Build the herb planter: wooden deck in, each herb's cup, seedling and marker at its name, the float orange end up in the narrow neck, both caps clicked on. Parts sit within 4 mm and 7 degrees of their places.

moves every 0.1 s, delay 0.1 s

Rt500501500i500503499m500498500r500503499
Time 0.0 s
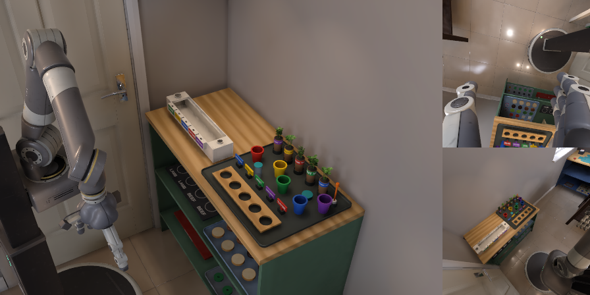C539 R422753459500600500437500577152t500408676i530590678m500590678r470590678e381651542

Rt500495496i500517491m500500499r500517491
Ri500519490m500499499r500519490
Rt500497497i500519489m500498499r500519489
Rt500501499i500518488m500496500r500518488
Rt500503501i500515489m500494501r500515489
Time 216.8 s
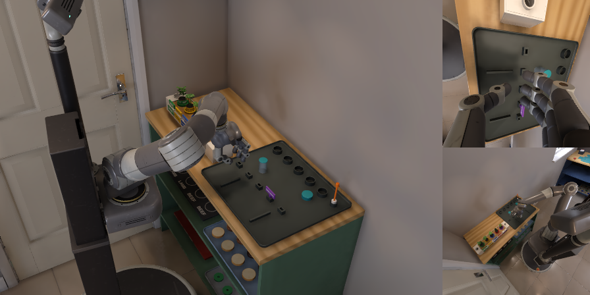C539 R516795597527595517582468548018t500478676i530520678m500520678r470520678e474702494

R543508468
R543508468499500501500
R541508469498501501500
R538509472498501502500e507512495
R528513480
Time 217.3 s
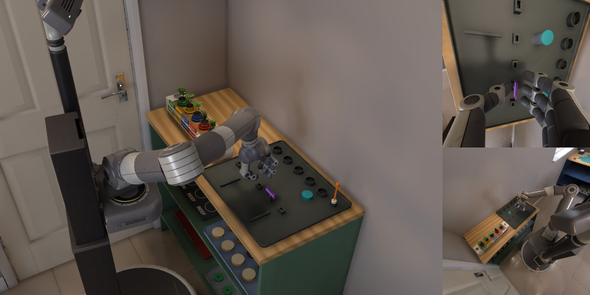C539 R540799579524596514583473548018t500478676i530521678m500520678r470520678e475708488

R515519489
R505515496
R501506500
R500501500
hold
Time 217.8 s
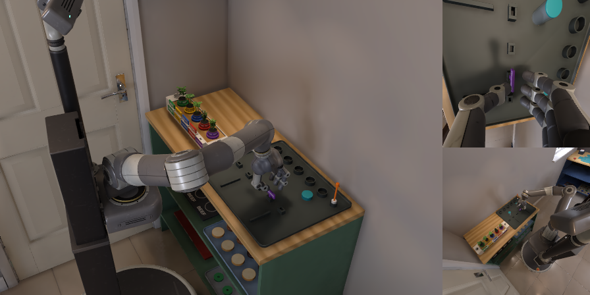C539 R548806573522597513584474548018t500478676i530521678m500520678r470520678e478713486

hold
R500508501
R500517501
R500521501
R500518501e507510499
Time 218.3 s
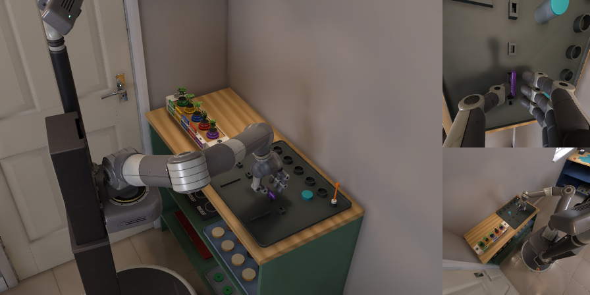C539 R548812574523597513584474548018t500478676i530521678m500520678r470520678e480715487

R499510501
hold
R500500500
hold
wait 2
Rt500505500i500494500m500495500r500494500
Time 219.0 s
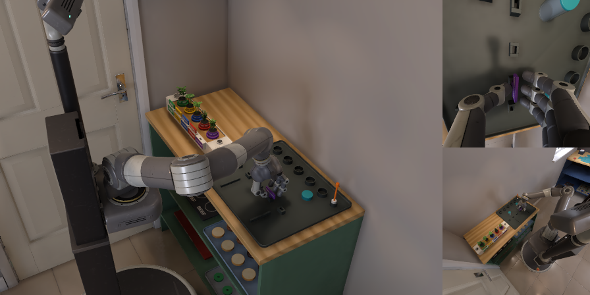C539 R548815574523597513584474548018t500478676i530521678m500520678r470520678e481717486

hold
Ri500494500m500495500r500494500
Rt500505500i500494500m500494500r500494500
Rt500505500i500494500m500495500r500494500
Rt500505500i500494499m500494499r500494499
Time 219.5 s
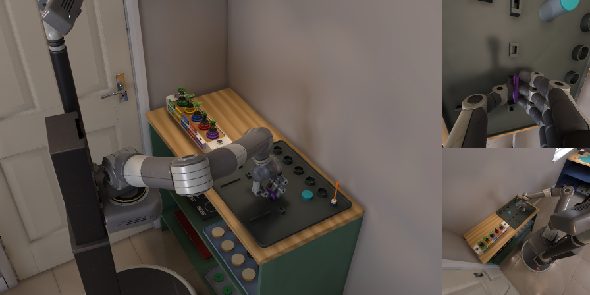C539 R548815574523597513584474548006t500484676i530513679m500513678r470513679e481717486

Rt500501500i500498500m500498500r500498500
Rt500503498i500498499m500498499r500498499
Rt500506497i500497498m500498499r500497498
Rt500508496i500496498m500496498r500496498
hold
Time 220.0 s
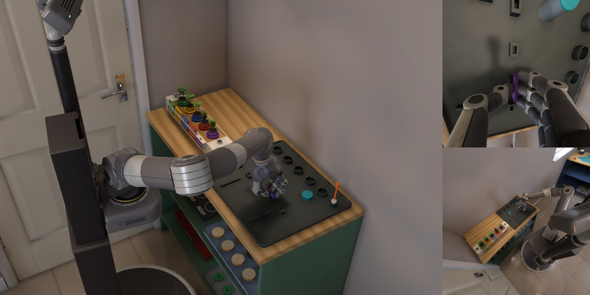C539 R548815574523597513584474548002t500485675i530511678m500511678r470510678e481717486

Rt500508497
Ri500496499
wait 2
R500488500
R498476501
R490470508501500499500
R481472518501500498500e490486502
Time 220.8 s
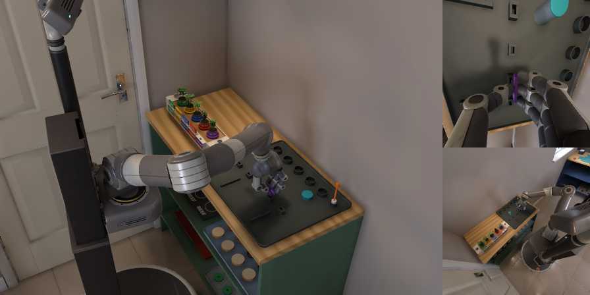C539 R547808574523596513584473548002t500485676i530510678m500511678r470510678e479714487

R472479528502500497500e493488505
R465487534502500496500e497488508
R461490537503500495500e499487511
R460491538503500495500e500487513
R460491537503500496500e503488517
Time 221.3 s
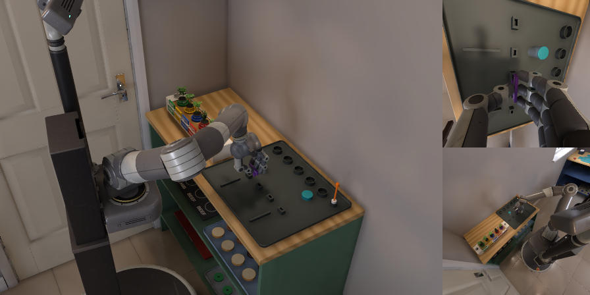C539 R530799591531594517581465546002t500485676i530510678m500511678r470510678e476706490

R461491537503500496500e505487520
R460491538503500495500e506486524
R460491538503500495500
R460491537503500496500
R461491537503499496500
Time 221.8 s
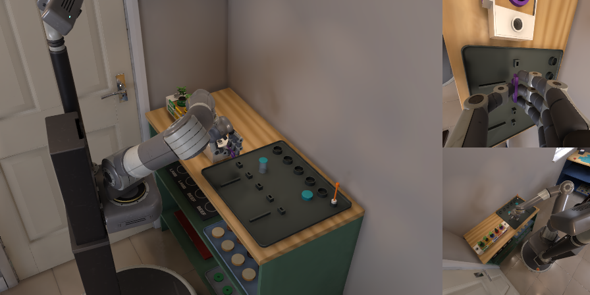C539 R508794612540589521578455544002t500485676i530510678m500511678r470510678e478698503

R461491537503499496500
R460490538503500496500
R461490538503500496500e499484546
R462492536503500496500e496485548
R465500533503500496500e493486549
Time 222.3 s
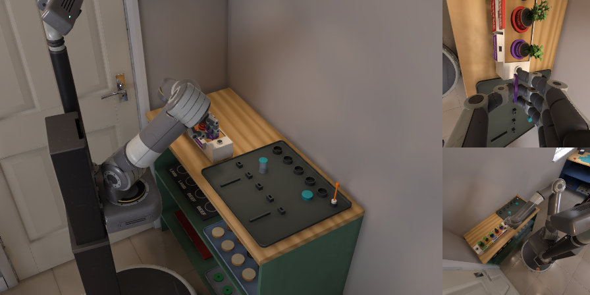C539 R486788633547584526573446542002t500485676i530510678m500511678r470510678e478688527

R471509527503499496500
R482517517
R493521507
R499515501
hold
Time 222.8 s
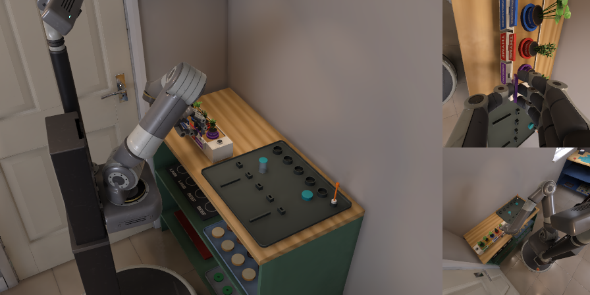C539 R476796644551581528571442540002t500485676i530510678m500511678r470510678e476684551

hold
hold
R500500500
hold
hold
R498502502
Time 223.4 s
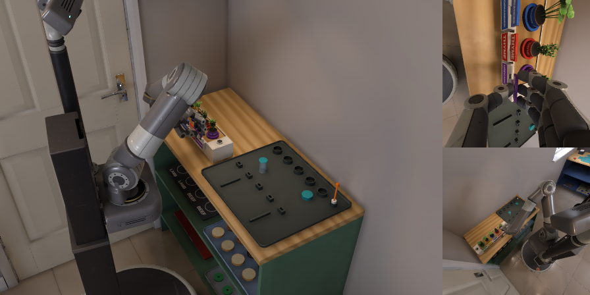C539 R475796643551581529571442540002t500485676i530510678m500511678r470510678e476684550

R497504504501499499500
R497505504
R498506502
R500505502
R501504501
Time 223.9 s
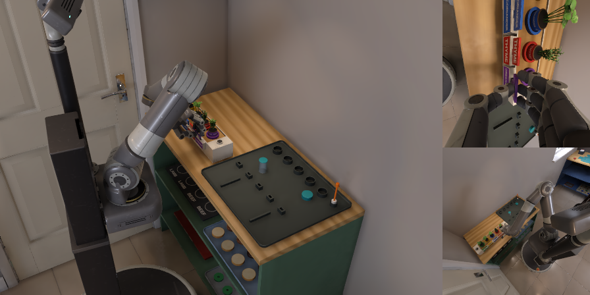C539 R474798645551581530570441540002t500485676i530510678m500511678r470510678e476684554

R500502500499500502500
R501500499498500503500
R502500499497500504500
R501500499497500505500
R501500500498500505500
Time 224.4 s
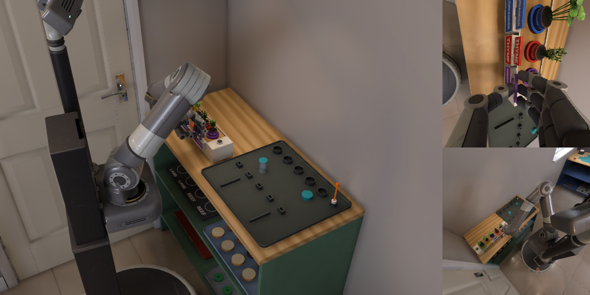C539 R475799645547584527573446542002t500485676i530510678m500510678r470510678e478685553

R501501501498500504500
R501501502497500504500
R502501503498500504500
R503502502499500503500
R505502501499500502500
